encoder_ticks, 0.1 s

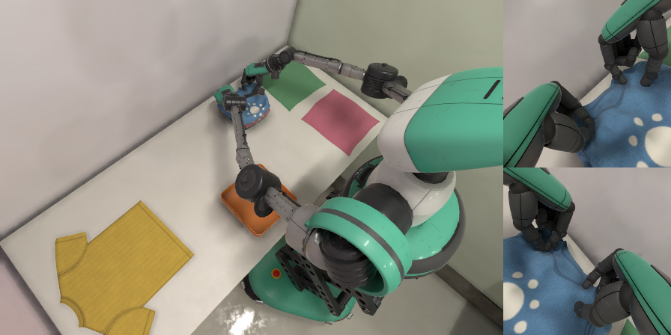R joints 65 34 -68 54 88 -41 -18, 662 -195 62, -1 17 -99, 89 46 7, 11, tips 14 28 125, 15 64 126, 6 43 74, -10 40 66, -21 39 60. L joints 61 -2 -59 42 38 -38 24, 658 -90 58, 7 -23 -97, -93 34 -14, 0, tips 14 -44 122, 17 -52 124, 7 -45 63, -10 -43 56, -22 -41 51. Torso joints 277. Base. Camera 126 471 992, 26 -39 -88, -71 -69 10
2791,2431,1272,2661,3054,1585,1841,11,14,28,125,15,64,126,6,43,74,-10,40,66,-21,39,60,2745,2021,1377,2528,2486,1621,2318,0,14,-44,122,17,-52,124,7,-45,63,-10,-43,56,-22,-41,51,277,0,0,2048

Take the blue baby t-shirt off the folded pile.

2789,2426,1273,2652,3057,1587,1834,0,15,33,125,16,57,126,6,43,75,-10,40,67,-21,39,59,2746,2016,1377,2514,2491,1626,2310,0,18,-66,111,22,-28,111,7,-45,63,-11,-43,56,-21,-41,52,276,0,0,2048
